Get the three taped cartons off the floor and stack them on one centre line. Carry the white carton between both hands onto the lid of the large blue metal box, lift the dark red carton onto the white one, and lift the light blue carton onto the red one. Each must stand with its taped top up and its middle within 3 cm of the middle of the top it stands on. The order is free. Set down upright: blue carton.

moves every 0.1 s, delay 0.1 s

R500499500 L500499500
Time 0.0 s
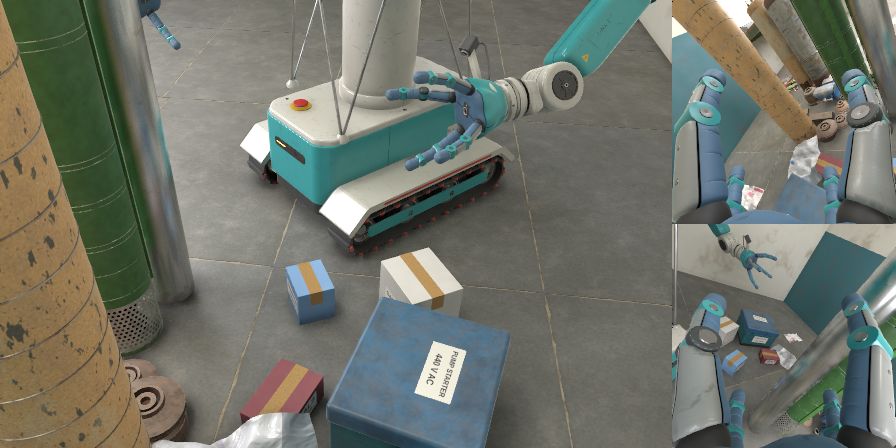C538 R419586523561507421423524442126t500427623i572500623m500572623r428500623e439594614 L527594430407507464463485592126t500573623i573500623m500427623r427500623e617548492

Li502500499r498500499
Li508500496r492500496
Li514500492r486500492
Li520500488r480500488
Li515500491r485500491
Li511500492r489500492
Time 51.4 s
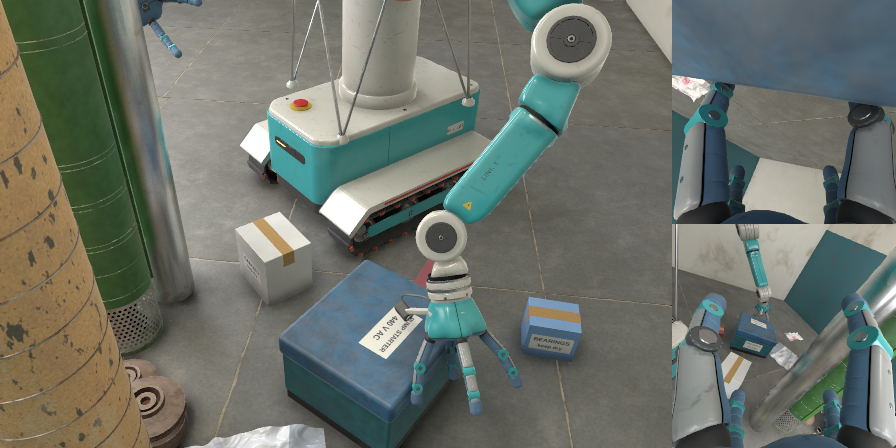C538 R419590523561507421423524442126t500427623i572500623m500572623r428500623e431594622 L542668379514581443499558582126t500572623i566500626m500427623r427500623e574571437

L466502522502506501500i521500488
L470501521502506501500i519500489
L476501518t500502499
Li519500489
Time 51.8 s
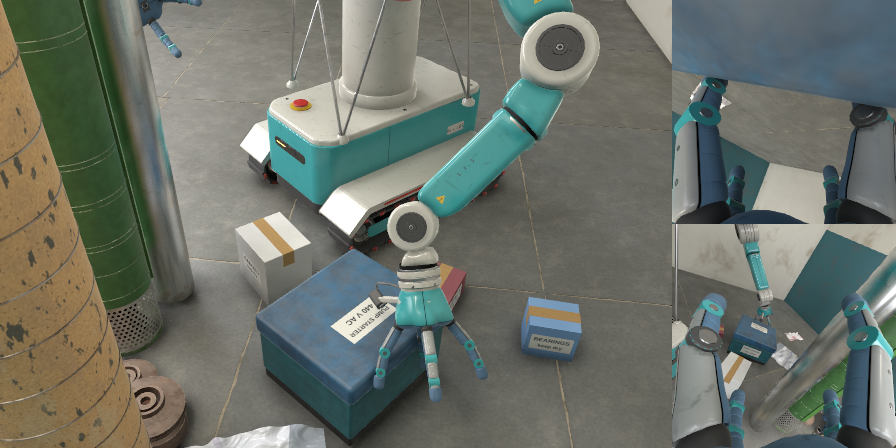C538 R419590523561507421423524442126t500427623i572500623m500572623r428500623e431594622 L531668384510581442504558582126t500575622i572500623m500427623r427500623e571574438

L492502508
L501502500t500501500
L506500495t500498502i511500494
L506498493t500497502i505500497
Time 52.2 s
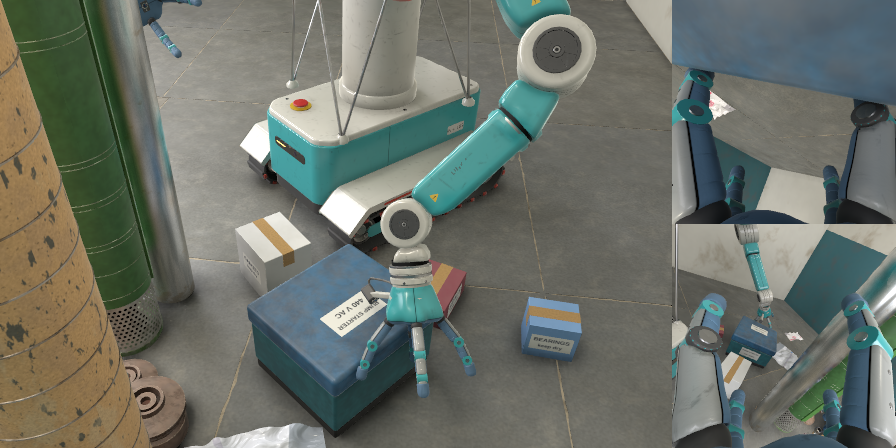C538 R419591523561507421423524442126t500427623i572500623m500572623r428500623e431594622 L529669385508582444504556583126t500576621i586500616m500427623r427500623e571574438

L505498495t500497501i497500502
Li487500508
Lt500499500i486500508
Li488500506
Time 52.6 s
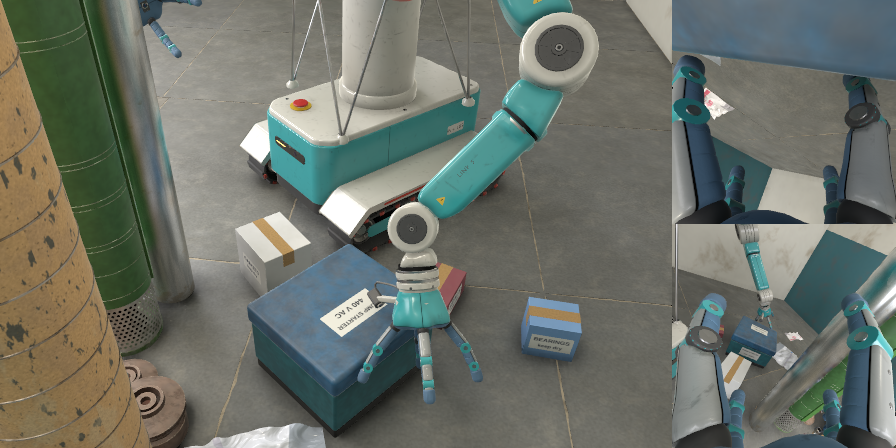C538 R419590523561507421423524442126t500427623i572500623m500572623r428500623e431594622 L531669383508582444505556583126t500573623i583500618m500427623r427500623e571574438

hold
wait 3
L500499500
hold
hold
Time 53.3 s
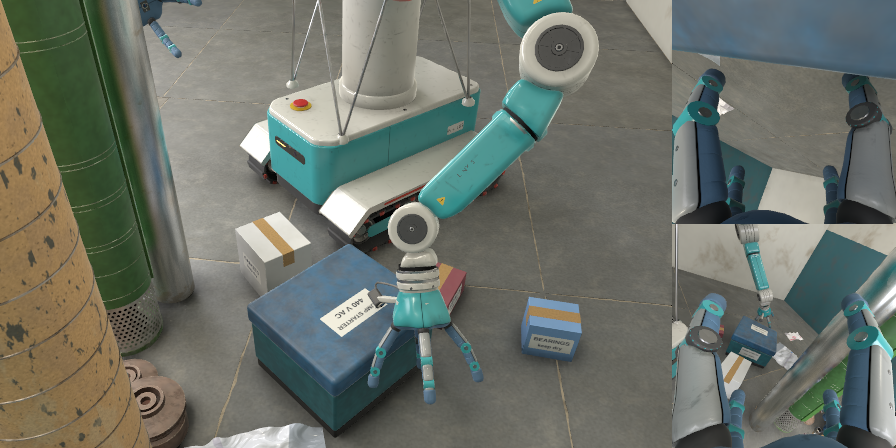C538 R419590523561507421423524442126t500427623i572500623m500572623r428500623e431594622 L531669383508582444505556583126t500573623i573500623m500427623r427500623e571574438

hold
R501500499501500500500
R502504495503500499500
R504510490507501498500
R506516485510502498500e493499497
R508522480513503497500e490497496
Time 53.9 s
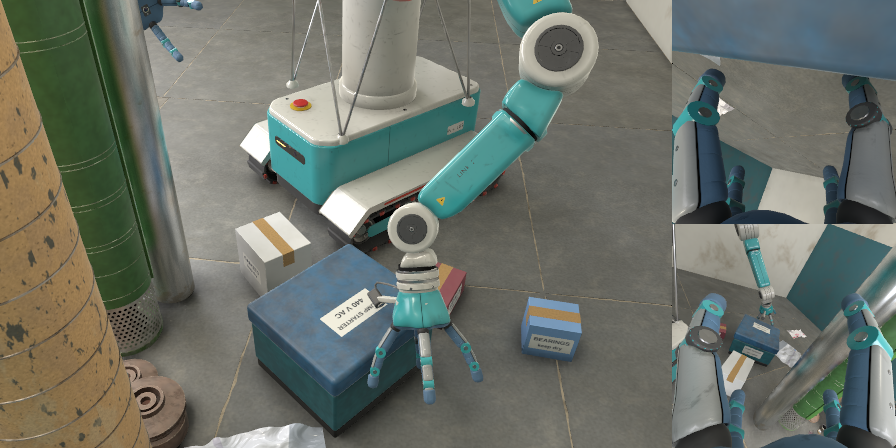C538 R420594520561511422423530444126t500427623i572500623m500572623r428500623e430594620 L531669383508582444505556583126t500573623i573500623m500427623r427500623e571574438

R510528478516504497500e489497494 L501499500
R512533477518505498500e488497492
R514539478520506499500e486496492
R514542480520507501500e485495491
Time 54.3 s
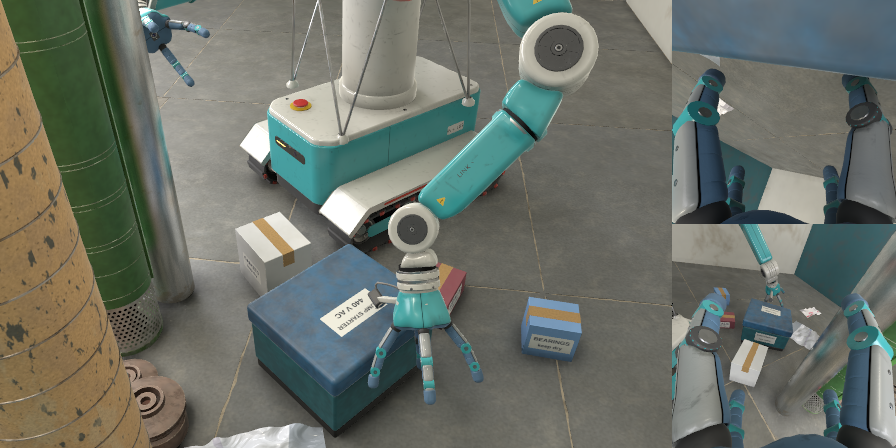C538 R425608510557529423421545459126t500427623i572500623m500572623r428500623e424592617 L531669383508582444505556583126t500573623i573500623m500427623r427500623e571574438

R514545483519509503500e484494491
R513545488517509504500e483494491
R511545493515509505500e483493491
R509543497512509507500e483492491
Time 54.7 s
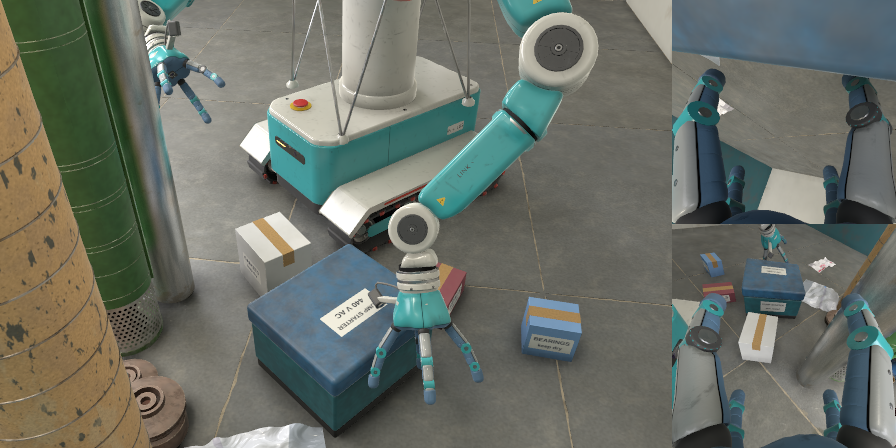C538 R430627504547549426416550480126t500427623i572500623m500572623r428500623e419591614 L531669383508582444505556583126t500573623i573500623m500427623r427500623e571574438

R509539501509508507500e484491491 L500498500
R507536506506506507500e484491492
R506532509503504506500e485491493
R506528512501502505500e486492494
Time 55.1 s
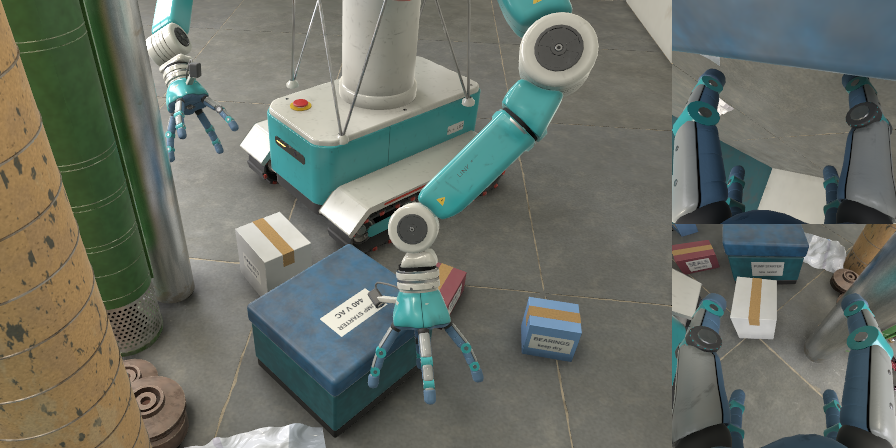C538 R433645504533563429410543497126t500427623i572500623m500572623r428500623e412587610 L531669383508582444505556583126t500573623i573500623m500427623r427500623e571574438

R506523514500501504500e488492495
R505519516500499503500e489491496
R505514516499498501500e490492496
R504512515499498500500e491493497
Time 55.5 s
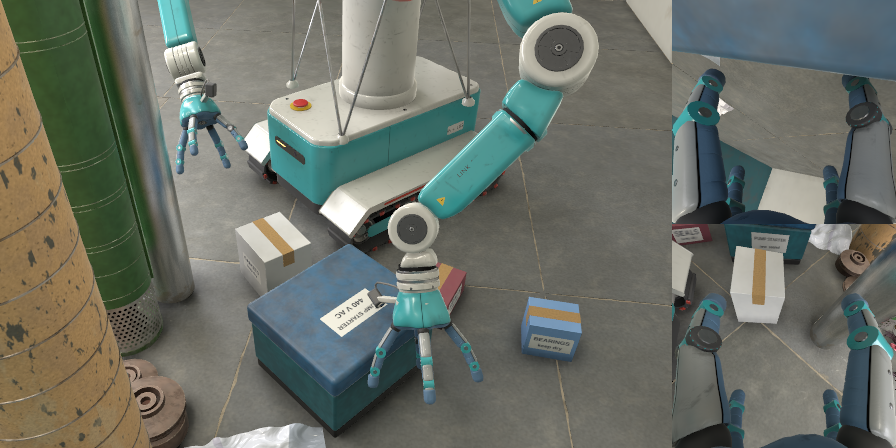C538 R435657510528565429407538498126t500427623i572500623m500572623r428500623e406583607 L531669383508582444505556583126t500573623i573500623m500427623r427500623e571574438

R503509513500498500500e493495497
R502505510500498500500
R502503507500498500500
hold
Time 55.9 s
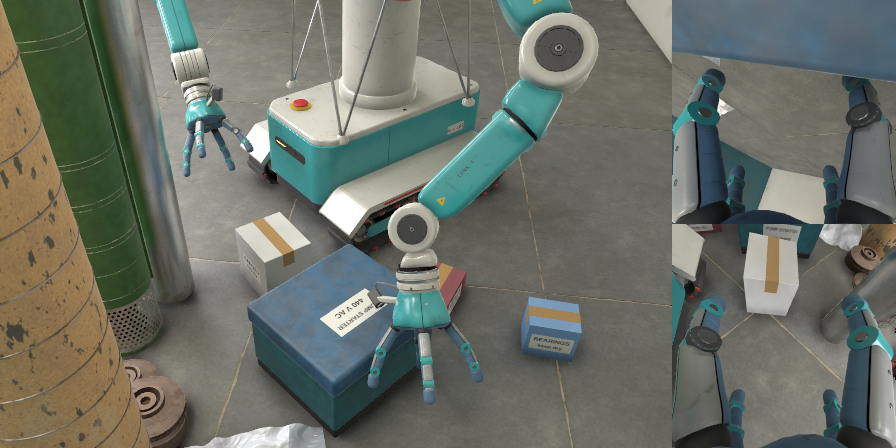C538 R437661516531564430408538494126t500427623i572500623m500572623r428500623e403581607 L531669383508582444505556583126t500573623i573500623m500427623r427500623e571574438

hold
hold
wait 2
R501497500
hold
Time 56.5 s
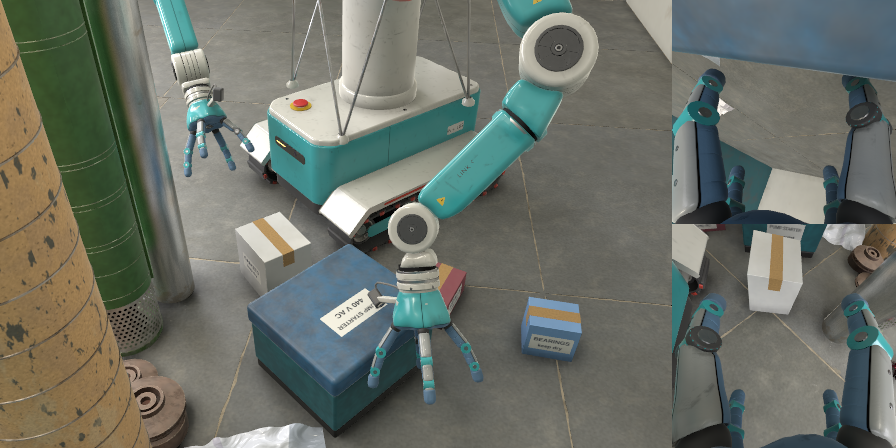C538 R437662517531565430408538494126t500427623i572500623m500572623r428500623e403580606 L531669383508582444505556583126t500573623i573500623m500427623r427500623e571574438

hold
R501500499t500502500i499500500m500499500r501500500 L500483500e508488493
R502501497t500510500i490500500m500490500r510500500 L500465500e516476488
R503502496t500512500i488500500m500488500r512500500 L499454503501502501500e521467486
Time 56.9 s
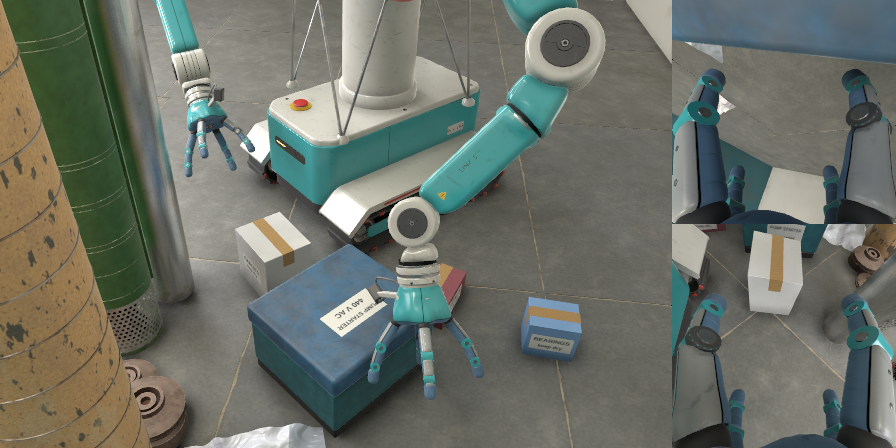C538 R438662516531565430408538494126t500429623i572500623m500572623r428500623e403581606 L531665383508582444505556583126t500573623i573500623m500427623r427500623e573572436

R503503495t500511500i489500500m500489500r511500500 L495452508503504502500
R504504494t500508499i490500499m500490499r510500499 L488464518507508503500
R504504494t500506500i489500500m500489500r511500500 L482481527511512504500
R505505493t500505500i489500500m500489500r511500500 L479491530512513505500
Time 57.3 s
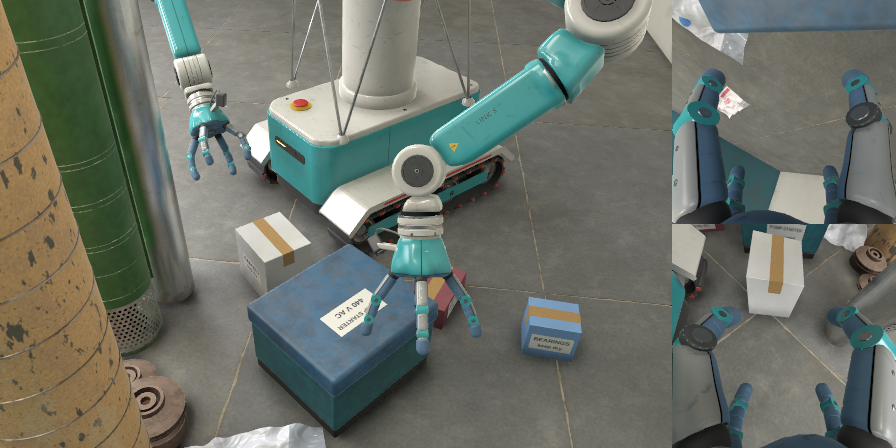C538 R439664514531564430408538493099t500443623i555500623m500555623r445500623e405583603 L525648391498588452513548587126t500573623i573500623m500427623r427500623e581555430

R506506492t500505500i488500500m500488500r512500500 L479494531512513505500
R506507492t500506500i489500500m500489500r511500500 L479496531512514505500e498489493
R505506492t500507500i495500500m500495500r505500500 L479496530511514505500e495490492
R505506492t500508500i495500500m500495500r505500500 L478496530511514505500
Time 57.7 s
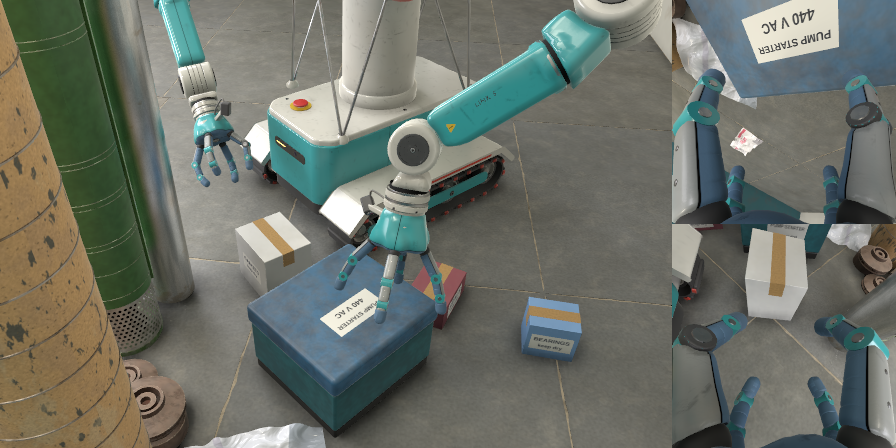C538 R442667510531564430408538493080t500450623i543500623m500543623r457500623e408585599 L516646405483594470529534590126t500573623i573500623m500427623r427500623e581551427

R506506492t500509500i496500500m500496500r504500500 L478496531512514505500
R506507491t500499500i495500499m500495499r505500499 L479496531512514505500
R505507491t500511498i479500495m500479495r521500495 L479495530512514506500
R506506491t500503500i497500500m500497500r503500500 L479496530512513505500
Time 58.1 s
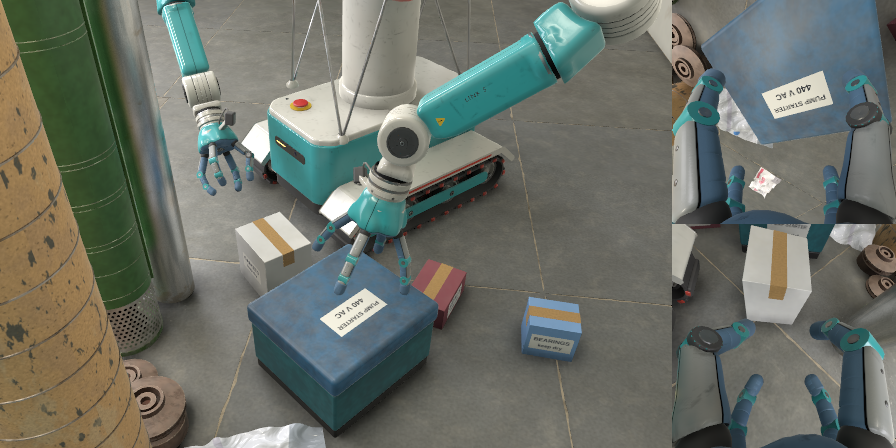C538 R444670507531564430408538493071t500455623i539500623m500539623r461500623e410586595 L507645417473596489543523587126t500573623i573500623m500427623r427500623e579549425

R507506492t500515497i485500496m500485496r515500496 L478496530512513505500
R506507492t500499501i510500502m500510502r490500502 L478496531512514505500
R505507492 L478496531512514505500
R505506492 L477498532512514505500
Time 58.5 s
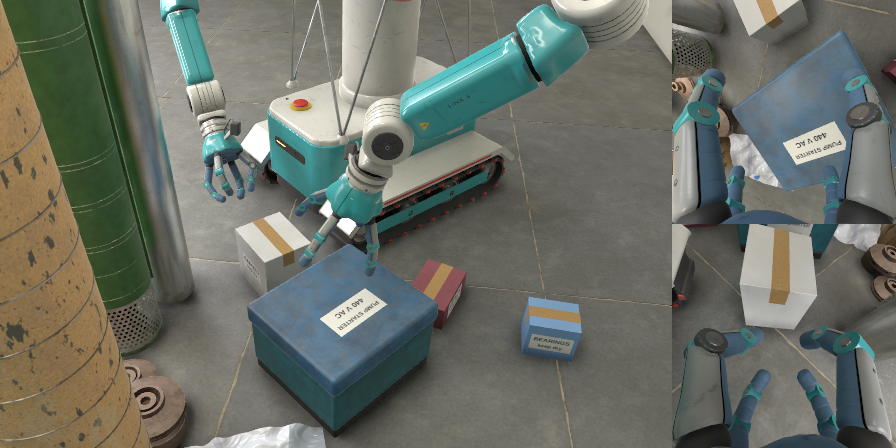C538 R446674503531564430408538493059t500463623i534500623m500534623r466500623e414588587 L496644433465592515561510578126t500573623i573500623m500427623r427500623e572550422

R506506492 L476501534512514505500
R506506491 L473506538511513505500
R506506492 L471511541510512505500
R505506493 L471516541509511504500
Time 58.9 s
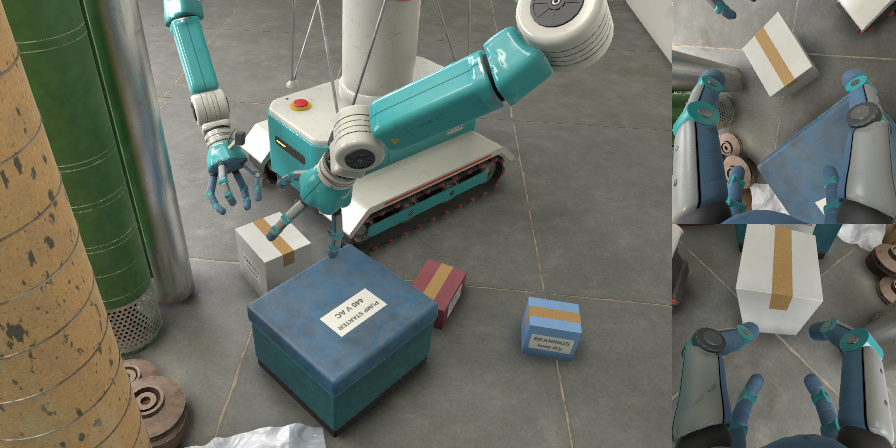C538 R448677499531564430408538493066t500460623i539500623m500539623r461500623e417589583 L485646447463586535574504568126t500573623i573500623m500427623r427500623e565556422

R504505494 L472520539508509503500
R503504494 L477526533506507502500
R503503495 L483531525504506502500
R503502496 L491534515503503501500
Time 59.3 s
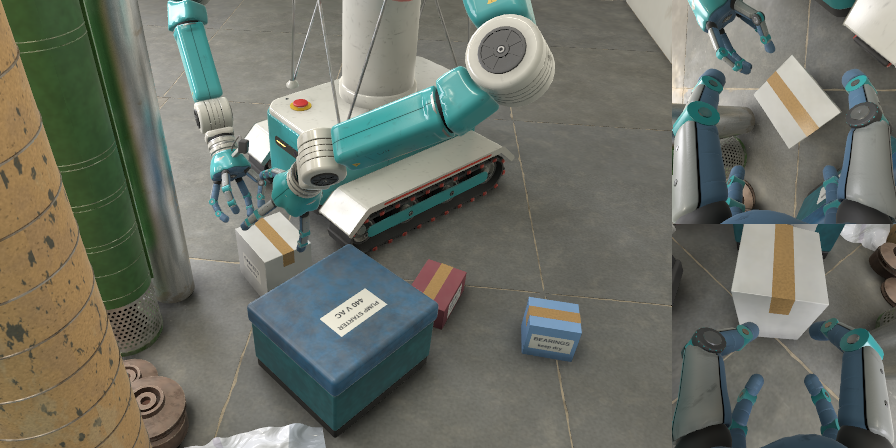C538 R450680496531564430408538493066t500460623i540500623m500540623r460500623e420589577 L474656463465580549582501558126t500573623i573500623m500427623r427500623e554571428

R503502497 L496535507501501501500e484520517
R503501497 L499531502
R501501498 L499525500
R501500498 L500514500
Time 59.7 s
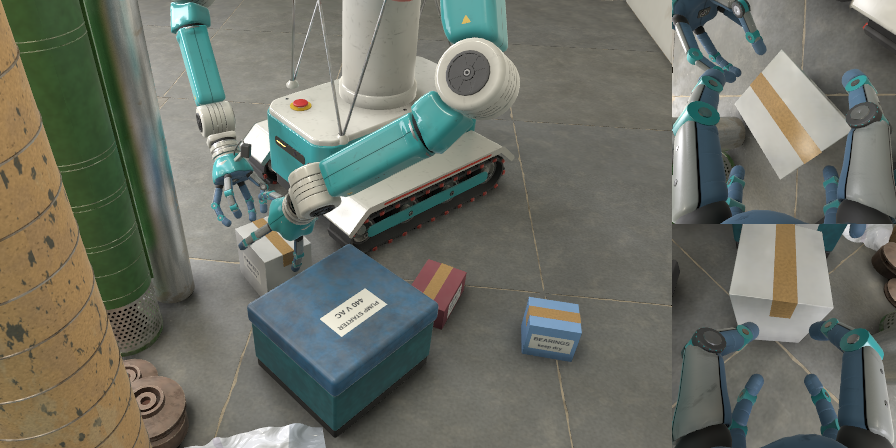C538 R451681495531564430408538493066t500460623i540500623m500540623r460500623e423589574 L472671466465579551583500556126t500573623i573500623m500427623r427500623e546581436

hold
hold
R500498501
hold
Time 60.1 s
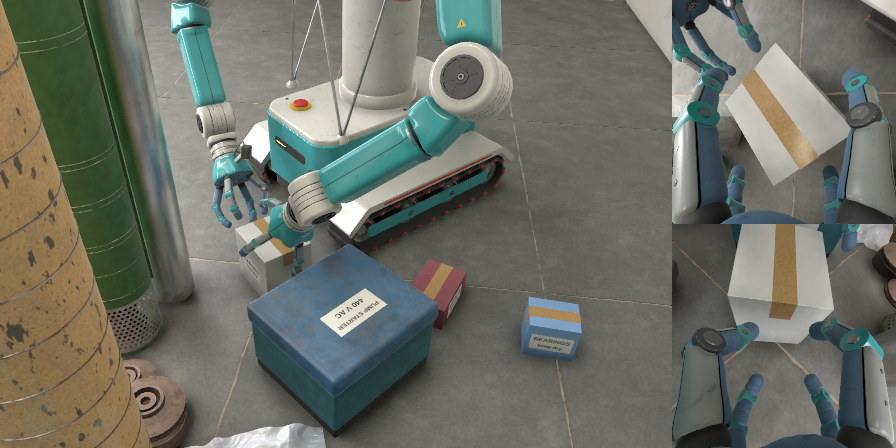C538 R451682495531564430408538493066t500460623i540500623m500540623r460500623e423589573 L472674466465579551583501556126t500573623i573500623m500427623r427500623e545583439

hold
R500499500 L500499500t500496500i495500500m500504500r504500500
R501500499 L500501501t500497501i494500502m500505501r505500501
R502501498 L499503501t500492503i487500504m500512504r512500504
R502502498 L499504501t500499500i499500500m500499500r501500500
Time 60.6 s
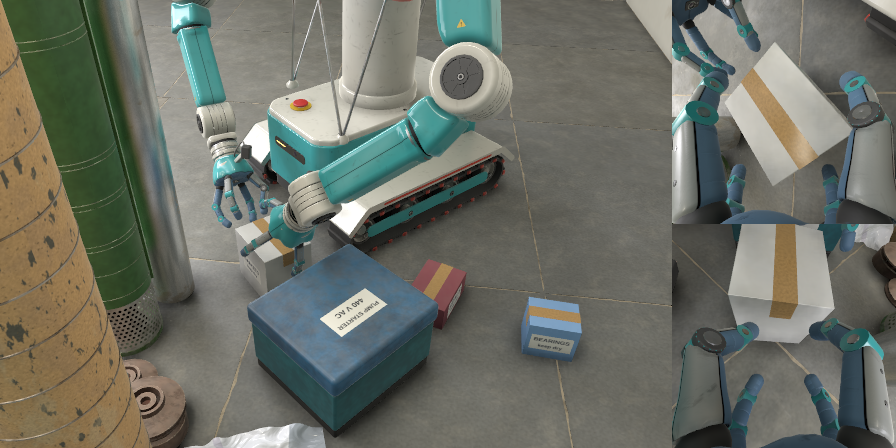C538 R452682495531564430408538493066t500460623i540500623m500540623r460500623e423589573 L472674466465579551583501556126t500570623i569500623m500430624r431500624e545583439

R501502498 L499504501t500495501i492500502m500507502r508500502
R502502498 L499504502t500502498i504500497m500497497r496500497
R501502498 L500504501t500498500i497500500m500502500r502500500
R501502498 L500504501500499499500t500492501i488500501m500511501r511500501
